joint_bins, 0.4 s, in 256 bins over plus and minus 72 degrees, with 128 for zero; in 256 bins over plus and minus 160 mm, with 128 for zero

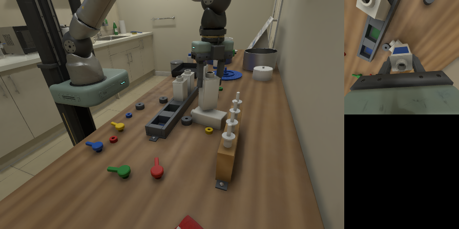R joints -13 42 -30 83 20 62 34, 622 -64 136, -3 -3 -100, 81 59 -5, 52. Torso joints 493. Base. Camera 727 -604 330, -36 80 -49, 93 37 -7

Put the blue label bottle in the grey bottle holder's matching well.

145 111 137 150 113 119 63 110 128 128 128 128
